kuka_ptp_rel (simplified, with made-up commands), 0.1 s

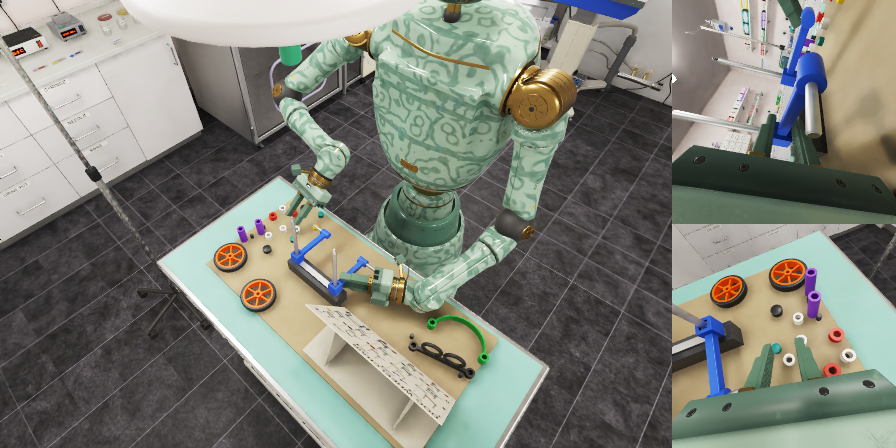R joints 42 41 -79 121 27 -104 -58, 449 -178 80, 70 -12 -70, -17 -99 0, 31. L joints 15 16 -22 74 138 -53 -9, 501 71 69, 51 -86 1, 1 0 -100, 24. Torso joints 299. Base. Camera 878 424 958, -44 -44 -78, -69 73 -2

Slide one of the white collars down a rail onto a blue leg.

R: PTP_REL {A1 0.65, A2 1.06, A3 -0.16, A4 -0.79, A5 -0.36, A6 2.35, A7 -0.82}
L: PTP_REL {A1 -0.18, A2 2.80, A3 -1.19, A4 2.31, A5 -1.41, A6 1.62, A7 2.06}
